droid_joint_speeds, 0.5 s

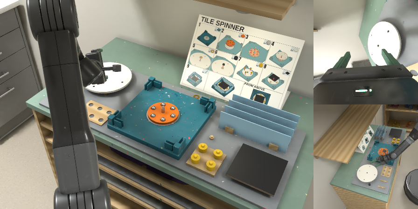R joints -44 44 85 54 -18 34, 607 404 153, 79 42 -45, -31 -37 -88, 96. Torso joints 494. Base. Camera -212 -374 888, 64 41 -65, 53 -85 -1

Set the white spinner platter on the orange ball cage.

[-0.41, 0.23, -0.19, 0.85, -0.93, 0.02, 0.12, 0.000, 0.000, 0.000, 0.000]
